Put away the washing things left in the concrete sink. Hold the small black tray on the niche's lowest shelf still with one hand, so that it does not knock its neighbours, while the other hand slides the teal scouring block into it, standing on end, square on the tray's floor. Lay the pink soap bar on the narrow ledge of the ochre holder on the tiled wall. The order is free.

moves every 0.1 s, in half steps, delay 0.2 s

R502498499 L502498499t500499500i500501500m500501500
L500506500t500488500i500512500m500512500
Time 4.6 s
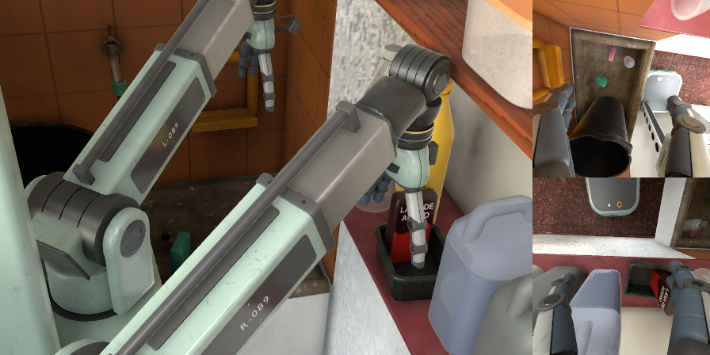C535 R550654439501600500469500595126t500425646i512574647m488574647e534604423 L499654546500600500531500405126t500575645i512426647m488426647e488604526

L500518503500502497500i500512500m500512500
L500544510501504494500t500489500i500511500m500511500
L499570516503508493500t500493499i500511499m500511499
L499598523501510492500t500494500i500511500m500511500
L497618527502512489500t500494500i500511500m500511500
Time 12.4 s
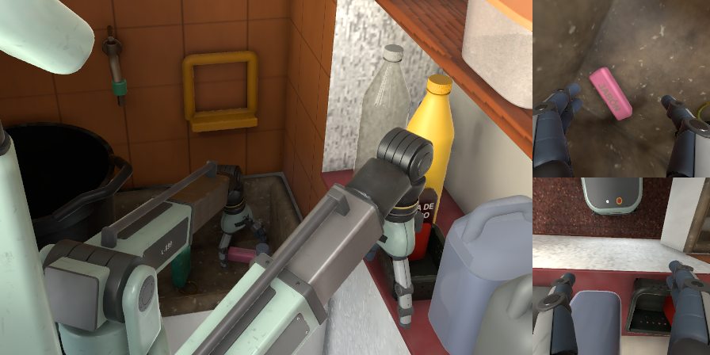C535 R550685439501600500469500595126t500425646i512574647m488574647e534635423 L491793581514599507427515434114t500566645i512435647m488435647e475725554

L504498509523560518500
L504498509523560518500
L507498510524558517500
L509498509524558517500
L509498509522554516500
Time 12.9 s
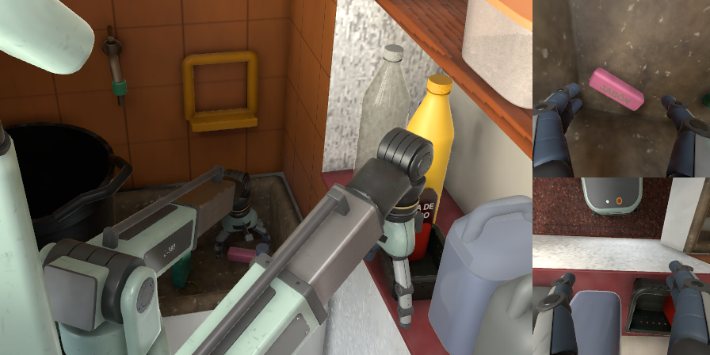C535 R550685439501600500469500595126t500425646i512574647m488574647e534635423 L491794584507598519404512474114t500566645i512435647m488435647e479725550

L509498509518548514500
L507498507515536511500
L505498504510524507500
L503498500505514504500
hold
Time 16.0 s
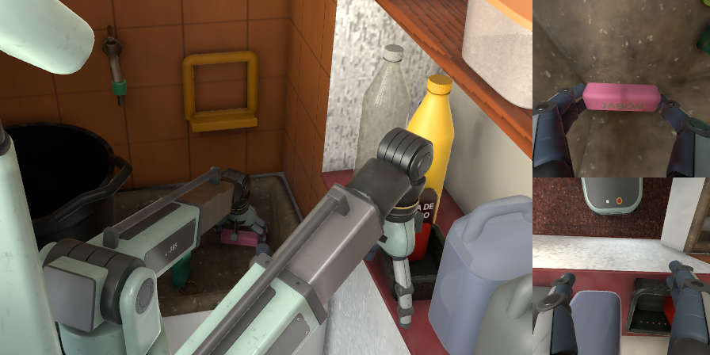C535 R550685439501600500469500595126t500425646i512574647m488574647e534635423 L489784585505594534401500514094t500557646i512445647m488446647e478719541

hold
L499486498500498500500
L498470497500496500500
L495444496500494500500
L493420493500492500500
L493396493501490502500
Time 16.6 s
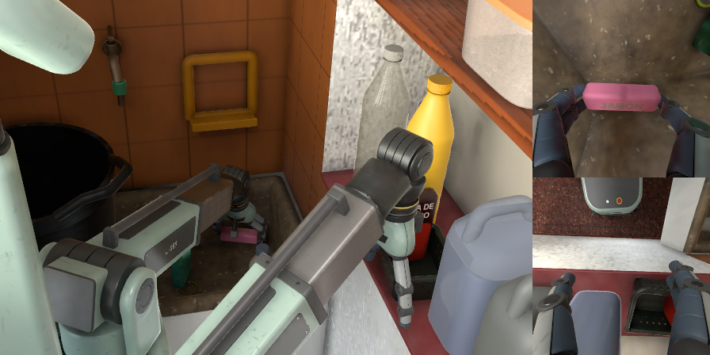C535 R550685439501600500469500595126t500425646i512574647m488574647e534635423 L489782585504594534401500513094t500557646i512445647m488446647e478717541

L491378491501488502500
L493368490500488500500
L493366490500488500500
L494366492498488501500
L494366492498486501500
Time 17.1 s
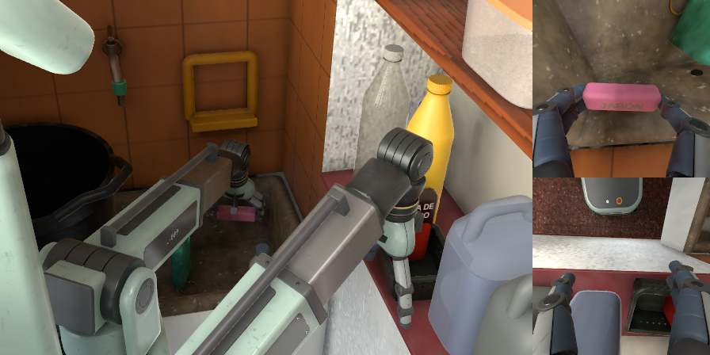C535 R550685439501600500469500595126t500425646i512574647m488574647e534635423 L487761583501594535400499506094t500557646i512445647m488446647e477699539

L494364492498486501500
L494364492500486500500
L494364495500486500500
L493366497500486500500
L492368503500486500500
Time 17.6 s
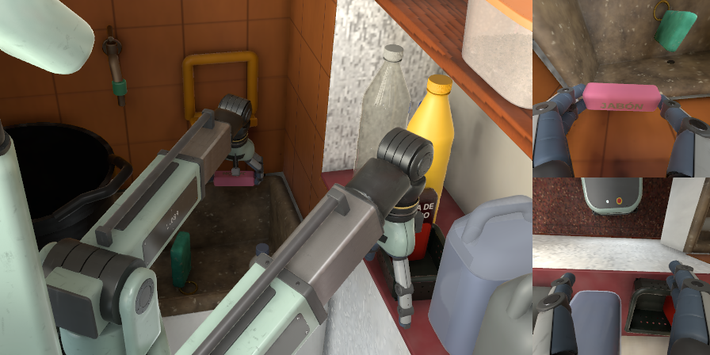C535 R550685439501600500469500595126t500425646i512574647m488574647e534635423 L485732582498594534400499496094t500557646i512445647m488446647e478676537

L488370511501488502500
L484378529501488502500
L480390544500488500500
L477414561500488500500
L476438566500488500500
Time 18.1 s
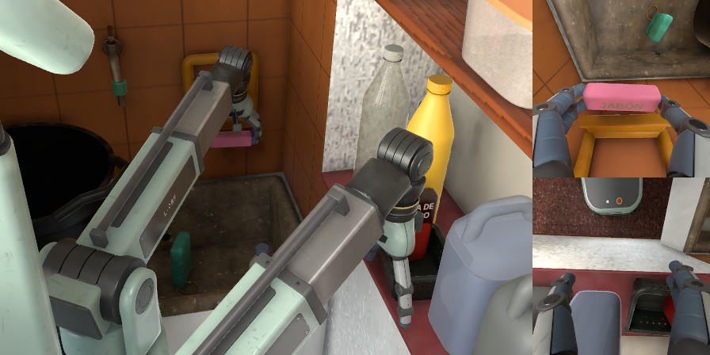C535 R550685439501600500469500595126t500425646i512574647m488574647e534635423 L483704583494594534401499486094t500557646i512445647m488446647e478653540

L480462558500492500500
L485478545
L493490525502498499500
L497496510
hold
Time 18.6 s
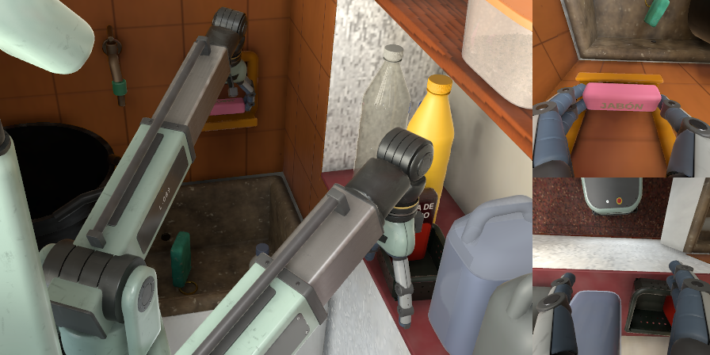C535 R550685439501600500469500595126t500425646i512574647m488574647e534635423 L478692596492594533402499479094t500557646i512445647m488446647e476642553

hold
L500504503
L500514510498498501500
L498528518498496504500
L499538523498496504500
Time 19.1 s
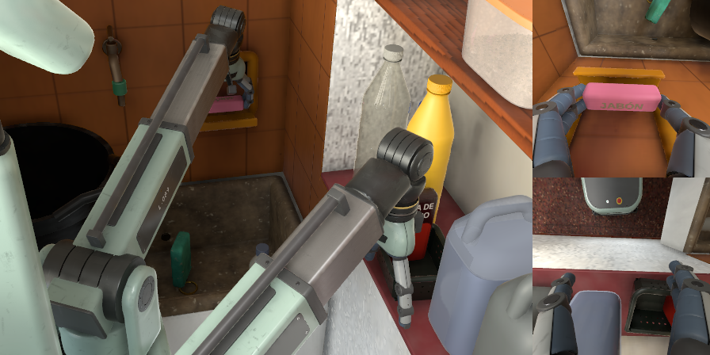C535 R550685439501600500469500595126t500425646i512574647m488574647e534635423 L478692597493594533402500479094t500557646i512445647m488446647e476642554

L500538520
L499532516498498501500
L499522508
L500516503t500483500i500513500m500513500
L500506500t500494500i500505500m500505500
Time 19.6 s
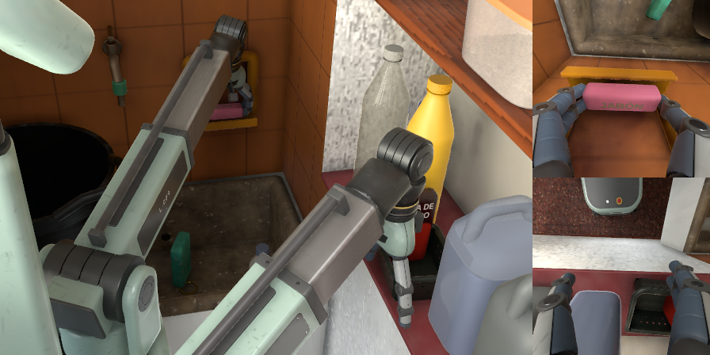C535 R550685439501600500469500595126t500425646i512574647m488574647e534635423 L477700602490594531403497477094t500557646i512445647m488446647e477648559

Lt500501500i500499500m500499500
Lt500503500i500497500m500497500
Lt500504500i500495500m500495500
Lt500506500i500492500m500492500
Lt500504500i500491500m500494500
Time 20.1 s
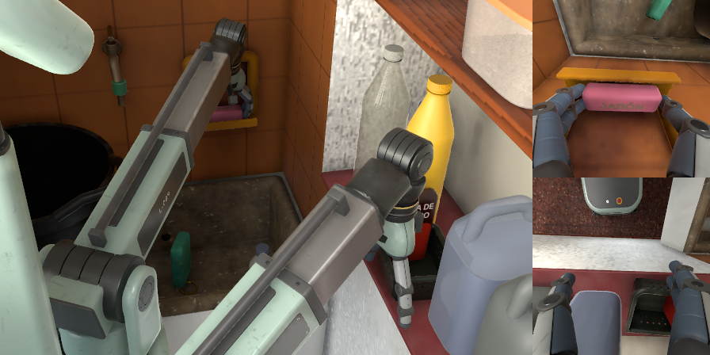C535 R550685439501600500469500595126t500425646i512574647m488574647e534635423 L477701602490594532403498477100t500560645i512444646m488443646e476649559

Li500492500
Li500495500
Li500497500
Lt500499500i500499500
hold
Li500501500
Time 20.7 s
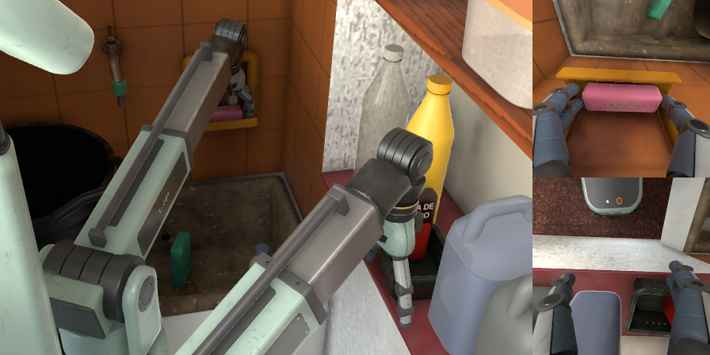C535 R550685439501600500469500595126t500425646i512574647m488574647e534635423 L477701602490594531403498477111t500564645i512434646m488437646e476649559

Li500502500
hold
Li500503500
Li500503501
R500500500502496499500t500511500i500488500m500488500 L500494497i500504501
R501500502504492495500t500512500 L501486494
R501500504507480490500t500511499i500489499m500489499 L501476484500498500500
R500500507511468485500t500508499i500490499m500490499 L505468469500496497500i500501500
R500498510514454478500t500506500i500489500m500489500 L506470447503488493500t500498501i500501500m500503501
R498498511517444473500t500506500i500488500m500488500 L505482425505480489500t500494501i500504500m500506501
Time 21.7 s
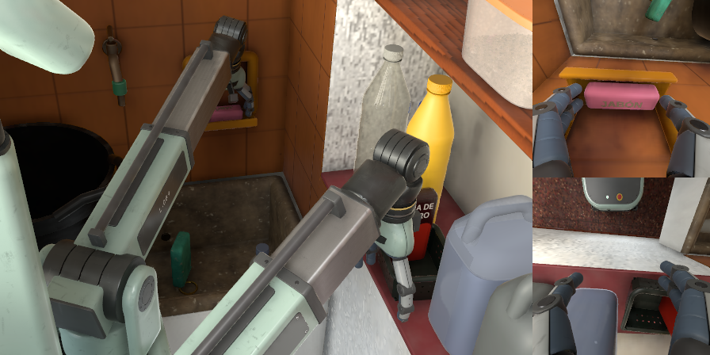C535 R550685440504600503462499593106t500437646i512561647m488561647e532635422 L477699601490594531403498476109t500564645i512438647m488437646e477648559

R498496514519438469500t500506500i500488500m500488500 L500506407506472484500t500498500i500501500m500502500
R498496514519434469500t500507500i500488500m500488500 L492536400508466480500t500501500i500499500m500499500
R499494513519432469500t500508500i500488500m500488500 L484566406506460478500
R502492513519432469500t500509500i500488500m500488500 L475590420506456478500
R505492511519432469500t500509500i500488500m500488500 L469604436505454479500
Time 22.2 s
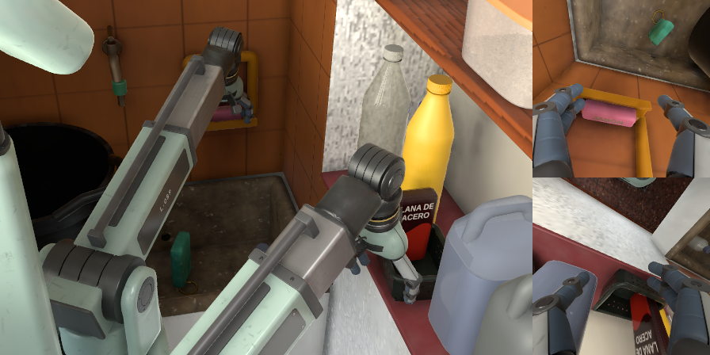C535 R550685444519596520427500568079t500447646i512543647m488543647e524637416 L477700584494594534409509459106t500562646i512439647m488439647e474648543

R510492510519432469500t500509500i500488500m500488500 L462616451505454479500
R513492508519432469500t500509500i500488500m500488500 L460620462503454480500
R517492507519432469500t500511500i500490500m500490500 L458622469504454482500
R521494505518434470500t500512500i500495500m500495500 L454622474504454482500
R522494504517440473500t500512500i500496500m500496500 L454624477504454482500
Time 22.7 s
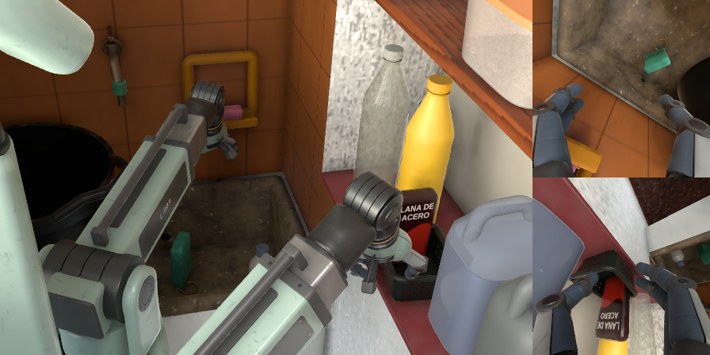C535 R551683447523586545404513525049t500460646i512526647m488526647e521641405 L470724572497593536430523432108t500563646i512438647m488438647e466668527

R521496502514452478500t500512500 L452622481503454480500
R516496501510464483500t500505499i500494499m500494499 L447622484502456479500
R510496500506478488500t500504500i500499500m500499500 L446614487500458480500
Rt500506498i500496499m500496499 L447602491499462481500
Rt500502500i500502500m500502500 L455582495500470486500
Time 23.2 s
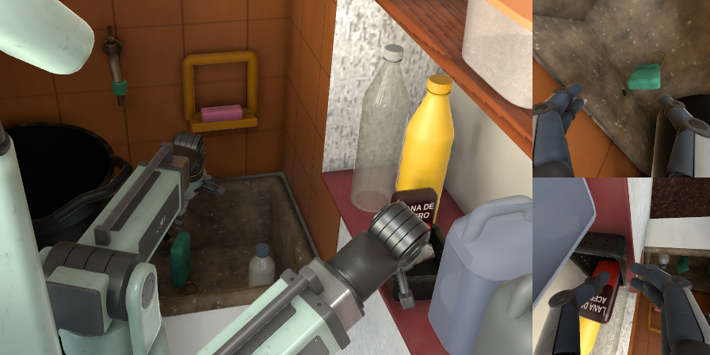C535 R555682448517577561405529491027t500475645i512519646m488519646e526645398 L460751568498593537461533414108t500563646i512438647m488438647e457689521

Rt500501500 L466558497499478488500
R502500499 L479534498500488493500
hold
L497504500
hold
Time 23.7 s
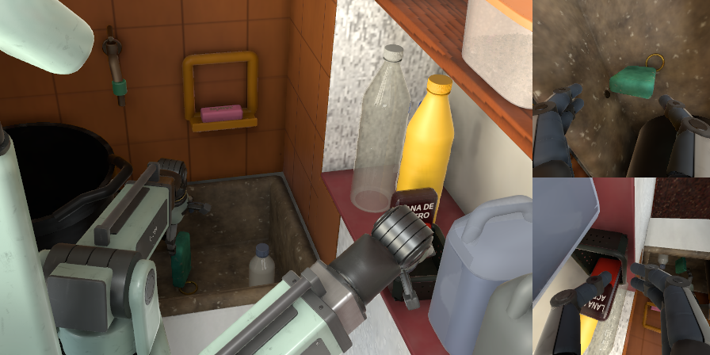C535 R555682448517576562405531488026t500478645i512521646m488521646e527646397 L452766567500593536480536409108t500563646i512438647m488438647e449702521

hold
hold
R502506503 L502508499
R503514505500500503500 L502522499
R505526511 L501546502
R505532514 L501564502
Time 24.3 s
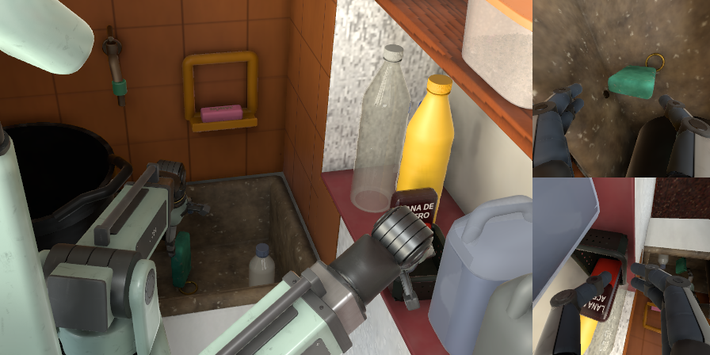C535 R556683449517576562405530488026t500478645i512521646m488521646e527646397 L451767567500593536481536409108t500563646i512438647m488438647e449703521

R504536517 L501572502
R505536514t500504500i500496500m500496500 L502570499t500494500i500505500m500505500
R503528510 L502554499t500488500i500511500m500511500
R503520508t500504500i500496500m500496500 L500534497i500511500m500511500
R502510503t500504500i500496500m500496500 L500516500t500492500i500511500m500511500
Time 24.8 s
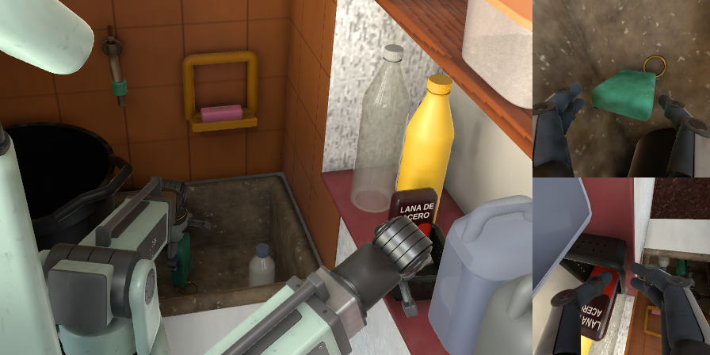C535 R556690452516577562405529488023t500480645i512519646m488519646e528651399 L452780568500593536480535409103t500560646i512440647m488440647e449713522

Rt500504500i500496500m500496500 Lt500496500i500504500m500504500
Rt500504500i500496500m500496500 L500500500t500496500i500504500m500504500
R502500499t500504500i500496500m500496500 Lt500505500i500501500m500501500
Rt500504500i500496500m500496500 Lt500499500i500506500m500506500
Rt500504500i500496500m500496500 Lt500494500i500509500m500509500
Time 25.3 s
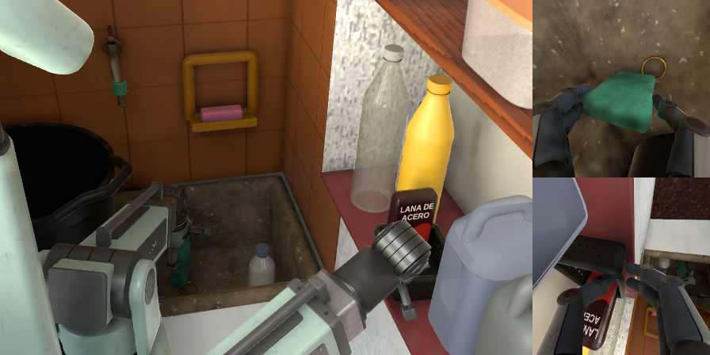C535 R557692452516577562405529488011t500486645i512514646m488514646e528653400 L451784568500593536480535409084t500551646i512450647m488450647e449717522

Rt500504500i500496500m500496500 Lt500491500i500510500m500510500
Rt500504500i500495500m500495500 L502496499t500491500i500509500m500509500
Rt500499500i500501500m500495500 L505486497t500491500i500508500m500509500
Ri500501500m500495500 L511472495500502500500i500507500
Rt500504498i500497498m500499499 L522454489498506501500t500493500
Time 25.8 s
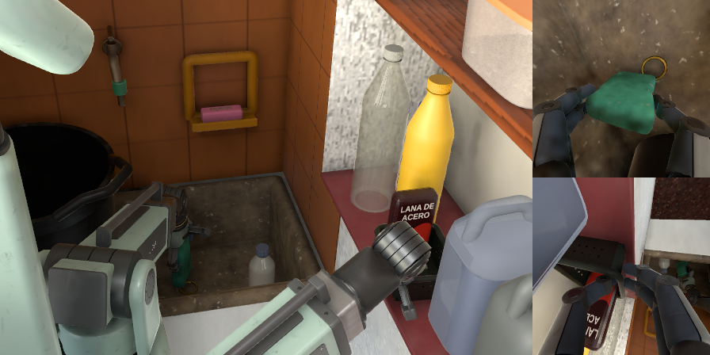C535 R557692452516577562405529488002t500490646i512510647m488508647e528653400 L452784568500593536480535409076t500550646i512457647m488457647e449717522

Rt500508497i500494498m500498498 L532440482497510502500t500495500
Rt500511496i500492497m500496497 L533442481497512502500t500496500i500504500m500504500
L530454483497510502500t500497500i500503500
L520472490i500502500m500502500
Rt500508497 L509486496t500498500
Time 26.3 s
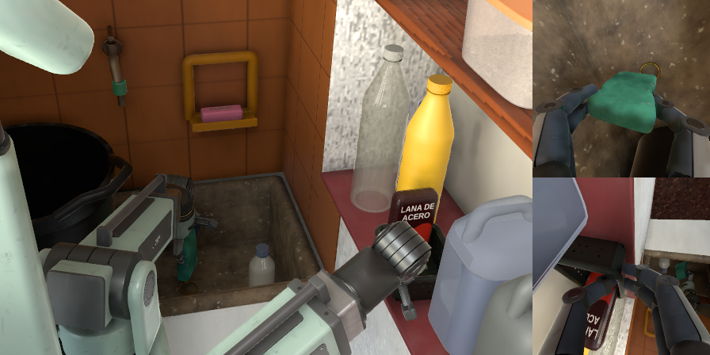C535 R557692452516577562405529488000t500491645i512509646m488507646e528653400 L457774565501594535475534409073t500549646i512459647m488459647e452710520

hold
hold
Lt500497500i500502500
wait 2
Lm500502499
R502498499
hold
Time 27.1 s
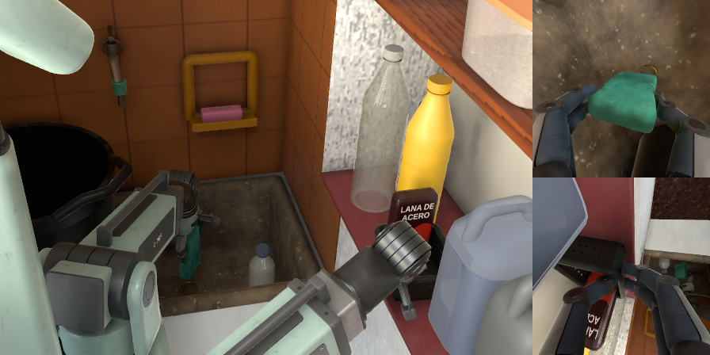C535 R557692452516577562405529488000t500491645i512509646m488507646e528653400 L458772564501594534473533409076t500551645i512459647m488458647e454707519

Lt500497500
Li500502499
hold
hold
Li500502500
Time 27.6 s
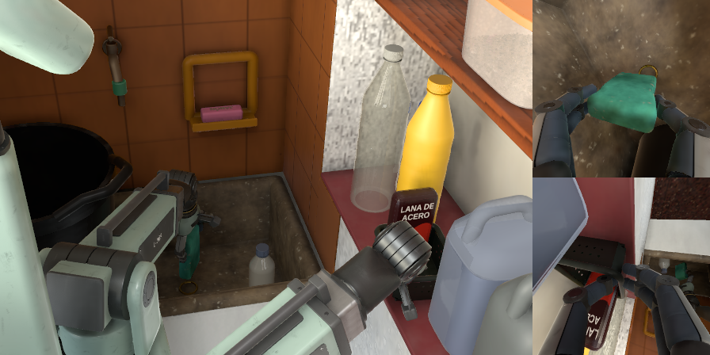C535 R557692452516577562405529488000t500491645i512509646m488507646e528653400 L458772564501594534473533409077t500552645i512458647m488458646e454707519

L503496498
L508488494500502500500
L517474490498506501500
L532454482496512501500
L546436475494516502500
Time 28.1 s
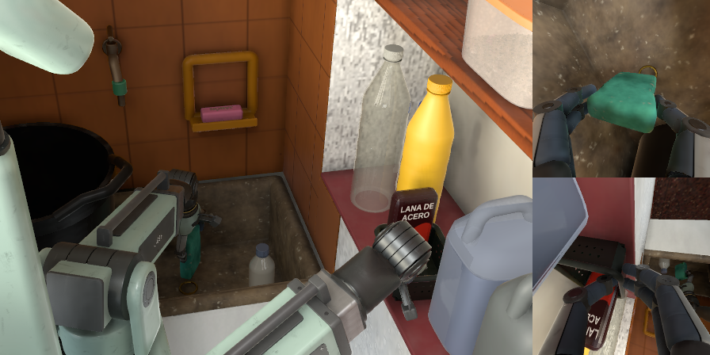C535 R557692452516577562405529488000t500491645i512509646m488507646e528653400 L459771564501594534473533410077t500552645i512458647m488458646e454707519

L559416465494520502500
L569404458492522503500
L575398456492524503500
L576396455492526503500
L575396454492526503500
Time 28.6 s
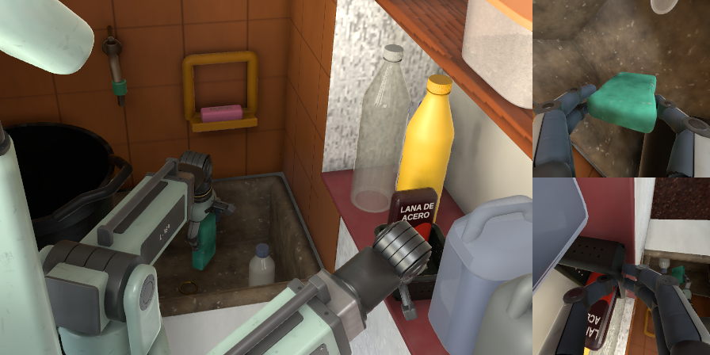C535 R557692452516577562405529488000t500491645i512509646m488507646e528653400 L470755557504595530461529413077t500552645i512458647m488458646e460695516

L574396452491526501500
L574396449491526501500
L575398446493524500500
L574400442494526502500
L572402439496526501500
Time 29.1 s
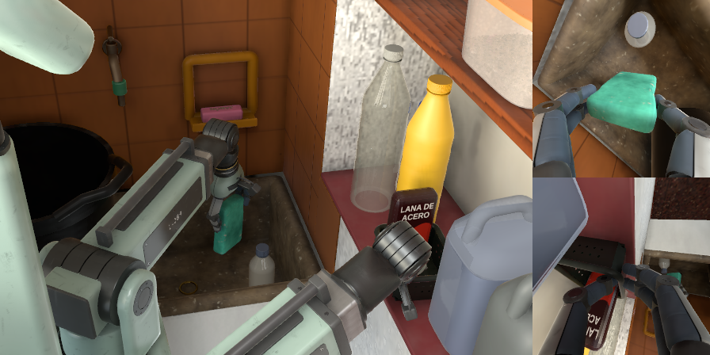C535 R557692452516577562405529488000t500491645i512509646m488507646e528653400 L486733547507597523444523420077t500552645i512458647m488458646e471677510

L571404434496526501500
L569408428496526498500
L569410424496526498500
L566412421496526498500
L567414418499526498500
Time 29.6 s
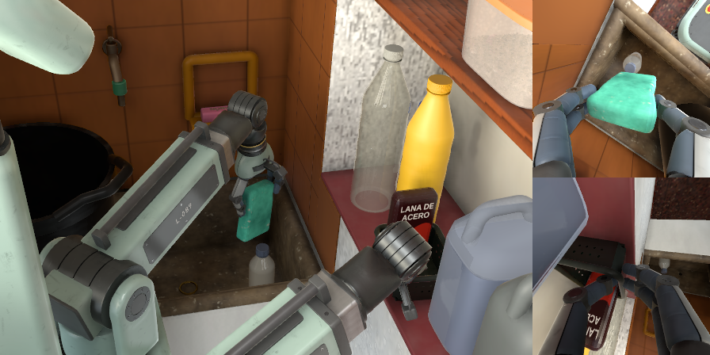C535 R557692452516577562405529488000t500491645i512509646m488507646e528653400 L502713533511598518430521432077t500552645i512458647m488458646e481661502

L564416415500526497500
L562418411501526494500
L558420406501526494500
L556422403501526494500
L555424402501526494500
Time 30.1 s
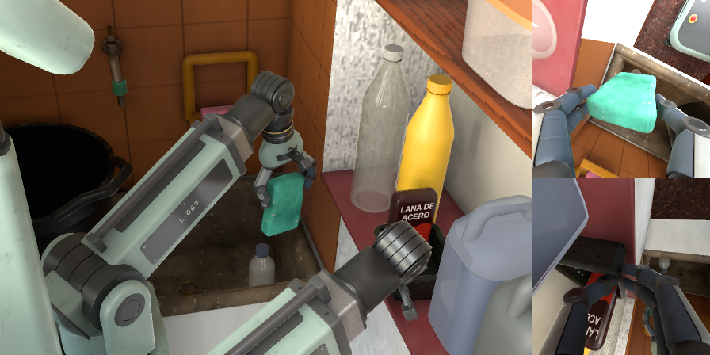C535 R557692452516577562405529488000t500491645i512509646m488507646e528653400 L515695515516597516419522446077t500552645i512458647m488458646e490647490

L552428401503526493500
L549432401504524492500
L543438403504524492500
L538444406503522490500
L534450414503520490500
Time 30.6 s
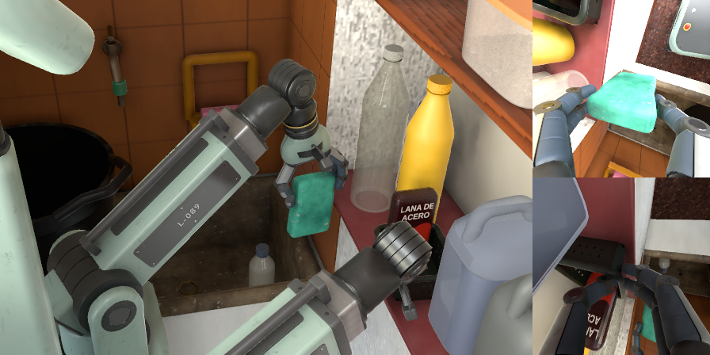C535 R557692452516577562405529488000t500491645i512509646m488507646e528653400 L527680494523596515411527463077t500552645i512458647m488458646e495636475

L533454420503520490500
L531460423504518492500
L529464427504518492500
L530466429504516492500
L531468433504516492500
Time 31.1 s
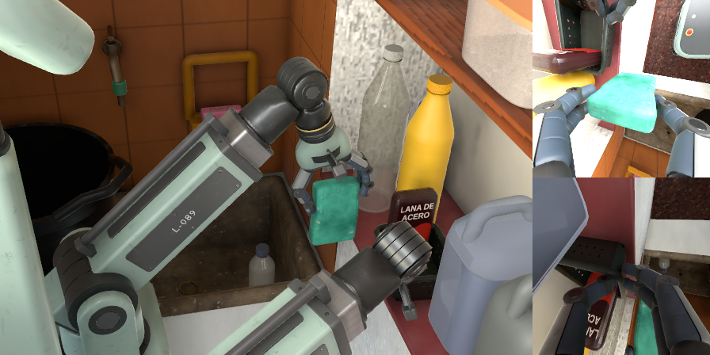C535 R557692452516577562405529488000t500491645i512509646m488507646e528653400 L534670476531594514409534478077t500552645i512458647m488458646e497628461

L530470439504514492500
L526476447503512493500
L521482460501510494500
L515488472
L507492485500504497500
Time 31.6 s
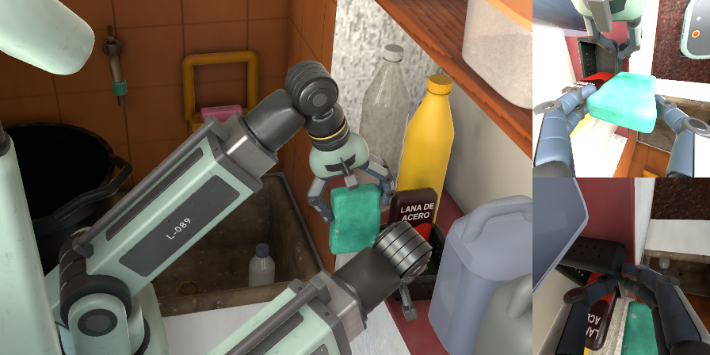C535 R557692452516577562405529488000t500491645i512509646m488507646e528653400 L540664463538592514409539488077t500552645i512458647m488458646e499624450

hold
L502498499
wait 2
L500498500
hold
L503498500
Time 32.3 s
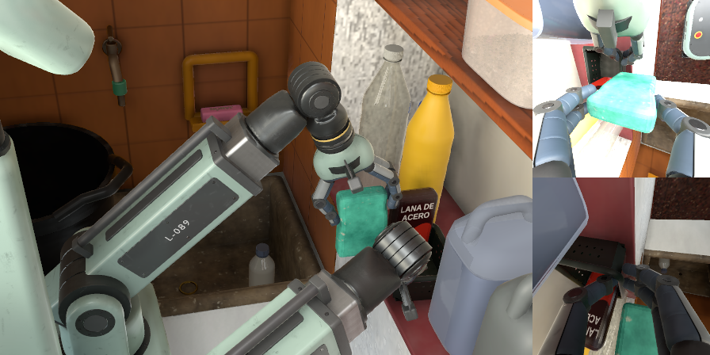C535 R557692452516577562405529488000t500491645i512509646m488507646e528653400 L542662460539591513409541491077t500552645i512458647m488458646e500624448

L511498502
L522498504500500503500
L542498507499500506500
L563498509499500508500
L583498512497498510500
L591498514497498510500
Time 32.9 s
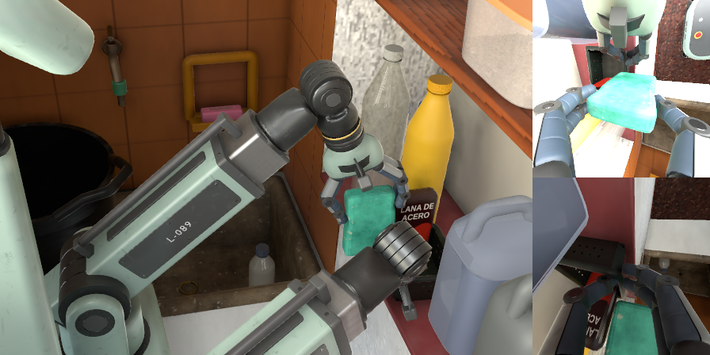C535 R557692452516577562405529488000t500491645i512509646m488507646e528653400 L546662461538592513408539490077t500552645i512458647m488458646e504623449

L591498514497498510500
L584500511
L567504508500500503500
Ri500492497 L551512506
L530524503500500500500
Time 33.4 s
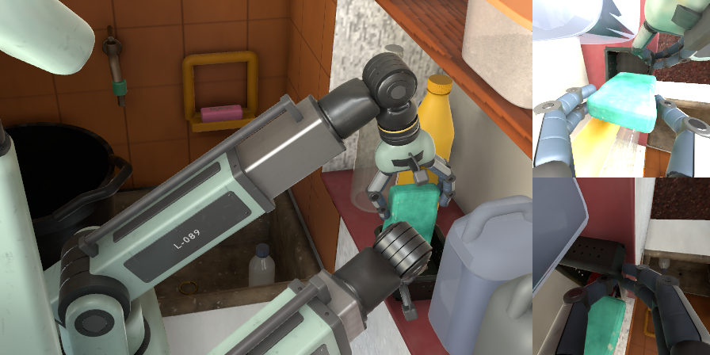C535 R557692452516577562405529488000t500491645i512509646m488507646e528653400 L565662464531594511406532489077t500552645i512458647m488458646e524619452

L516538501500500500500
L506552501
L502562499
L500562500
L500556500
